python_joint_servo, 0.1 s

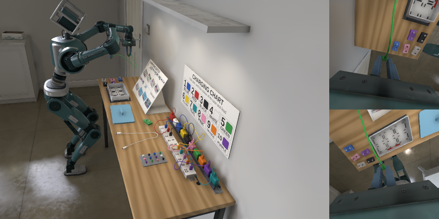R joints 116 27 -84 109 -57 100 98, 331 -61 297, -8 -2 -100, -21 -98 3, 11. L joints 113 30 -102 82 -70 93 -39, 512 148 244, 0 -1 -100, -100 -1 0, 16. Torso joints 307. Base. Camera 95 -1987 910, 30 82 -49, 95 -31 6
right.servo_j([2.028, 0.465, -1.466, 1.894, -1.002, 1.746, 1.713])
right.gripper.move(0.011)
left.servo_j([1.979, 0.528, -1.775, 1.437, -1.222, 1.620, -0.681])
left.gripper.move(0.016)
torso.move(0.307)
base.move(0.000, 0.000, 0.000)

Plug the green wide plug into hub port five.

right.servo_j([2.023, 0.646, -1.422, 2.066, -1.055, 1.800, 1.525])
right.gripper.move(0.000)
left.servo_j([1.979, 0.528, -1.776, 1.436, -1.223, 1.620, -0.682])
left.gripper.move(0.000)
